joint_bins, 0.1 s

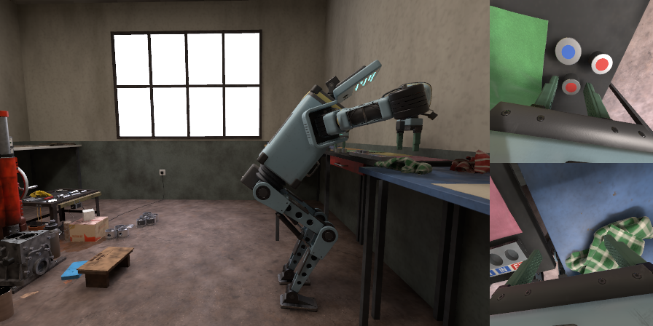R joints 145 61 -89 126 -74 98 -114, 423 -264 870, 0 0 -100, 0 -100 0, 110. L joints 128 99 -79 120 96 -100 -65, 364 499 826, 0 0 -100, -100 -5 0, 46. Torso joints 235. Base. Camera -177 -1365 921, -9 99 -11, 100 9 0

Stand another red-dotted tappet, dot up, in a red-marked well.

128 128 128 128 128 128 128 255 128 129 128 129 128 129 128 97 128 128 128 128
